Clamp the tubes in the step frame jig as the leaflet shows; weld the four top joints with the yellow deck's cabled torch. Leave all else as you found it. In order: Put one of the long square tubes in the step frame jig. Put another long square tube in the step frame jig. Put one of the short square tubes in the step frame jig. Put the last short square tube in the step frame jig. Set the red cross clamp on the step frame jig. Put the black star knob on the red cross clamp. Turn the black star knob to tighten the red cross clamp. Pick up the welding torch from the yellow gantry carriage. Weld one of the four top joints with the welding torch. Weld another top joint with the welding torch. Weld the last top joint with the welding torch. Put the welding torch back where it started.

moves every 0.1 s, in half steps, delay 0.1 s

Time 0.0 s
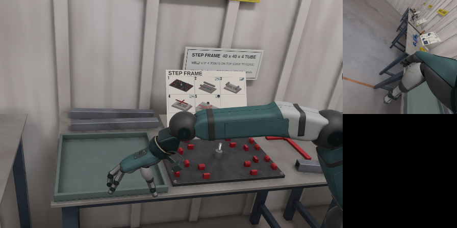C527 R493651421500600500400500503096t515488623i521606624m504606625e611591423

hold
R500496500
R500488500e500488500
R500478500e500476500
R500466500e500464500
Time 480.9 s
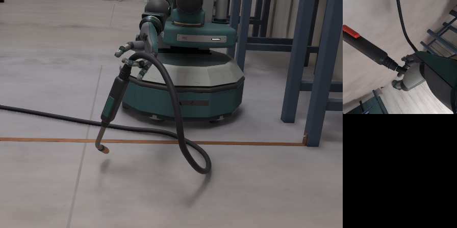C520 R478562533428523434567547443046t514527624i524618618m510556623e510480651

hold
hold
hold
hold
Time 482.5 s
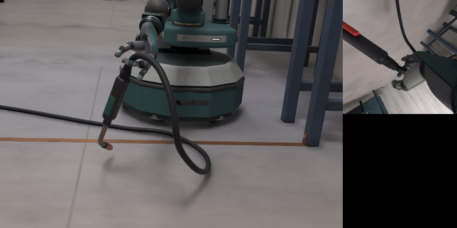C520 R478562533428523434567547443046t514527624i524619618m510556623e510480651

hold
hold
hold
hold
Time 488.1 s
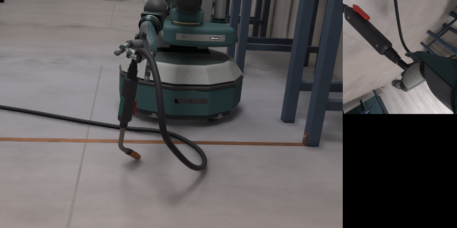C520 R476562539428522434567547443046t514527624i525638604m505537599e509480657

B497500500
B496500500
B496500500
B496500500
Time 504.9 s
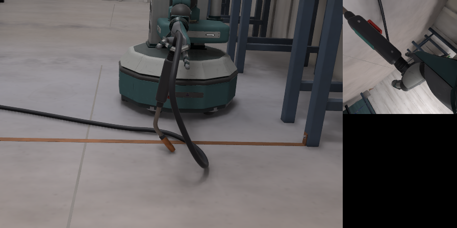C520 R503565587438516423576538447045t514527624i525638604m506535595e516468689

Rm501496496
Rm500496498
Rm499497500
Rm499499502
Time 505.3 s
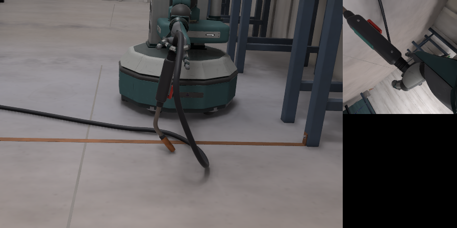C520 R503566587438516423576538447044t514527624i525638604m506532595e516468689

Rm499501503
Rm499503502
Rm499504500
Rm500503500
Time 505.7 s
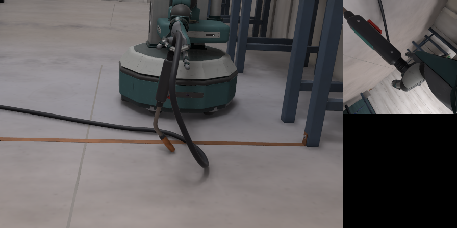C520 R503565587438516423576538447046t514526624i525638604m505537598e516468689

Rm501501498
Rm501498496
Rm501496495
Rm501496497
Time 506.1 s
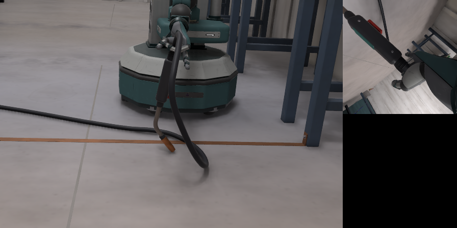C520 R503565587438516423576538447046t514527624i525638604m506536596e516468689

Rm501496499
R503504508498500501500m500496499
R506502511m499497500
R507500512497498500500
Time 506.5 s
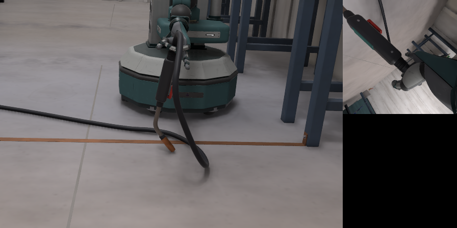C520 R503565588438515423576538447044t514527624i525638604m506533596e516468689

R509500511496498501500m499500499
R509498511496498501500m499502499
R509500511496498501500m500503500
R508502514m500503500
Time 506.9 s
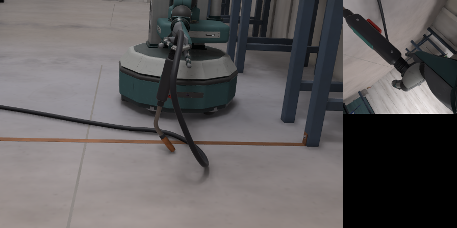C520 R504565590439512422576536446045t514526624i525638604m505535597e517467689

R510504513497498500500m501502499
R510502513496498501500m501499498
R510504513496498501500m501496497
R510504513496498501500m501496499
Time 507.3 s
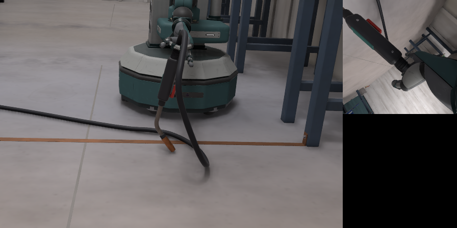C520 R506565592440510421577535446045t514527624i525638604m506535596e517467689

R510504513496498501500m500496499
R509504511496498501500m499496499
R507504512m499497499
R508506514497498502500m499499499
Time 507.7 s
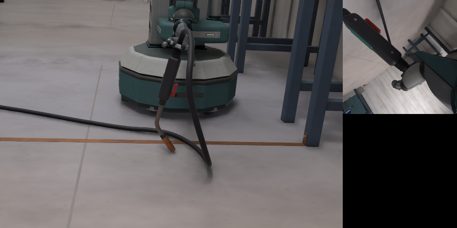C520 R507565594440508420577533446043t514527624i525638604m506532596e518468689

R508506514496498501500m499502499
R509506511496498501500m500504501
R509504511m500504501
R509504511497498502500m501503500
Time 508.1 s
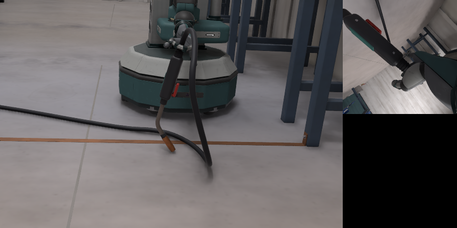C520 R509565596441505419578532446046t514526624i525638604m505536597e518468688

R509504511497498502500m501501499
R509504511497498502500m501497498
R509504511
R509504511498498501500m500496499
